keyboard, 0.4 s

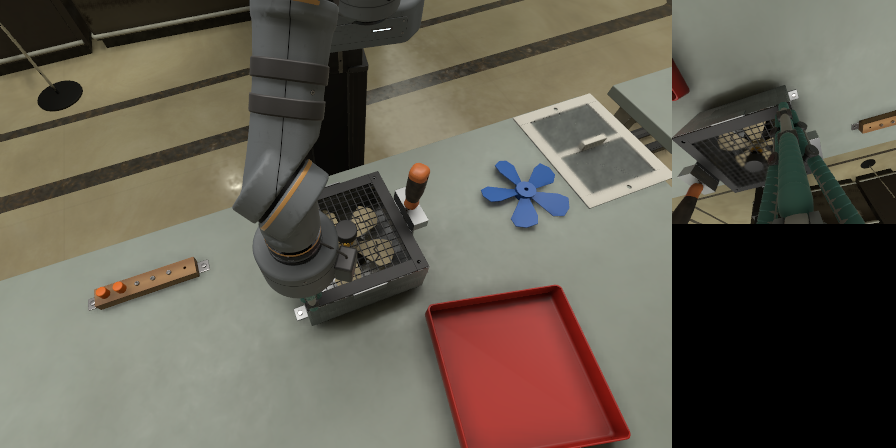R -63 586 204, 0 100 0, -70 0 -72, 8. Base. Camera 687, -4 86 50, 100 4 0

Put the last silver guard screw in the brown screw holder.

> s1 q49 x2
